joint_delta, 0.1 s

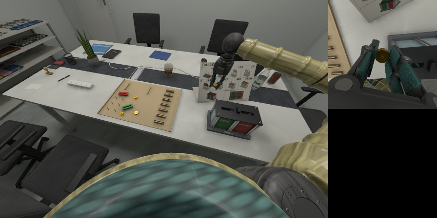R joints 103 81 84 118 -85 -95 -91, 592 -469 250, 0 0 -100, -79 -61 0, 24. Torso joints 618. Base. Head -15 51. Camera 124 -21 710, 61 -16 -78, -26 -97 0

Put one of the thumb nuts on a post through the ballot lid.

R514559495515492483396476 B500500500 E500500
